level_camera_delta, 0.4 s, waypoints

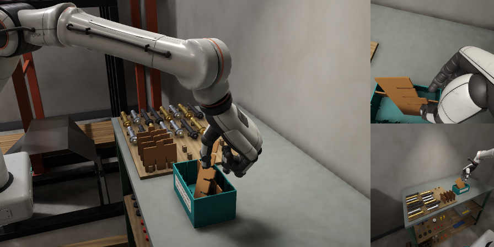R 66 410 702, -34 90 29, 94 33 8, 15, tips 21 41 177, 21 94 178, 9 62 105, -14 57 94, -30 55 84. Base. Camera 553, -1 40 92, 100 3 0

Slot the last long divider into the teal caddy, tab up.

R495517506500500499485t501514498i502485498m500500497r500500497l501501498 B500500500
